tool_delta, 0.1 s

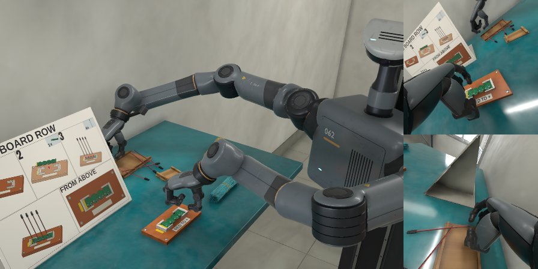R -255 723 1316, 16 97 -18, -74 -1 -68, 6, tips 18 31 107, 25 62 109, 6 44 75, -13 41 67. L -18 698 1025, -4 100 1, 93 4 -36, 21, tips 17 -20 107, 26 -72 109, 6 -44 74, -13 -40 66. Camera 764, 2 42 91, 100 -5 0

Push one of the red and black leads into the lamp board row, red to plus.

R499510516500500500500t500499500i500500500m500500500r500500500 L499500500500500500501t501501500i500500500m500500500r500500500
